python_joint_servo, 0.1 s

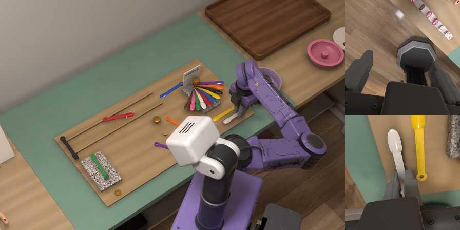R joints 116 147 71 108 31 114 47, 124 -648 28, 0 0 -100, 86 -51 0, 11. L joints 152 34 33 88 -11 -101 57, 520 266 326, 0 0 -100, 0 -100 0, 94. Torso joints 724. Base. Camera -48 624 1655, 19 -57 -80, -93 -37 4
right.servo_j([2.028, 2.567, 1.241, 1.881, 0.534, 1.985, 0.818])
right.gripper.move(0.011)
left.servo_j([2.648, 0.592, 0.579, 1.537, -0.192, -1.768, 1.000])
left.gripper.move(0.094)
torso.move(0.724)
base.move(0.000, 0.000, 0.000)

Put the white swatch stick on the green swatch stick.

right.servo_j([1.967, 2.540, 1.234, 1.986, 0.589, 1.966, 0.642])
right.gripper.move(0.000)
left.servo_j([2.647, 0.592, 0.579, 1.536, -0.192, -1.768, 1.000])
